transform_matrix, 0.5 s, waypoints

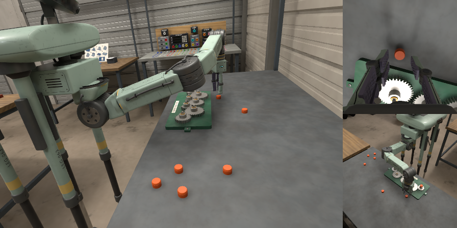R 683 380 54, 0 0 -100, 30 -95 0, 42. Base. Camera 639 -640 387, -19 89 -41, 98 16 -11
matrix: 0.954 0.300 -0.002 0.683 0.300 -0.954 0.003 0.380 -0.001 -0.003 -1.000 0.054; gripper: 0.042
base: 0.000 0.000 0.000

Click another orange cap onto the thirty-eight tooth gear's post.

matrix: 0.954 0.300 0.001 0.683 0.300 -0.954 0.004 0.380 0.002 -0.004 -1.000 0.028
